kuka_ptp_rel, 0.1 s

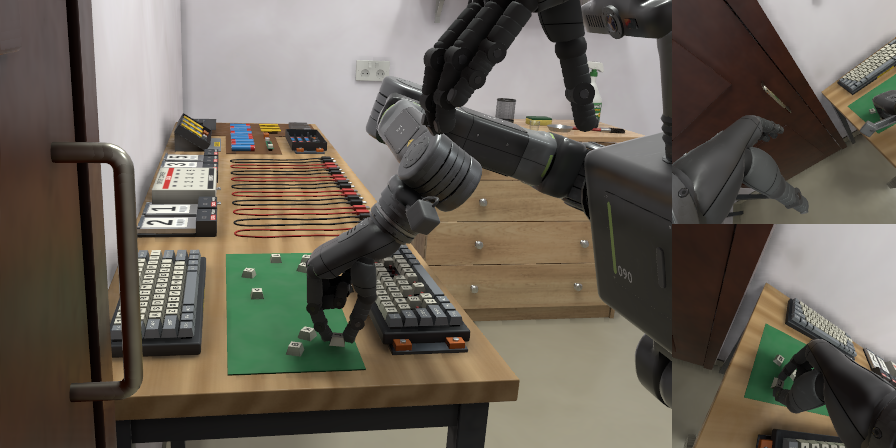R joints 122 7 -96 95 71 -93 102, 539 48 29, 0 0 -100, 97 -25 0, 2, tips 15 34 124, 16 59 125, 6 44 68, -10 41 61, -21 40 55. L joints 153 55 -83 92 97 -106 39, 462 300 319, 0 0 -100, -100 0 0, 96, tips 15 12 123, 21 -106 124, 4 -106 125, -13 -107 122, -28 -104 102. Torso joints 128. Base. Camera 678 793 387, -17 -94 -29, -99 16 4

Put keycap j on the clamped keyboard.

R: PTP_REL {A1 0.80, A2 2.93, A3 0.90, A4 3.71, A5 0.63, A6 -0.55, A7 -0.48}
R: GRIP(0.1)
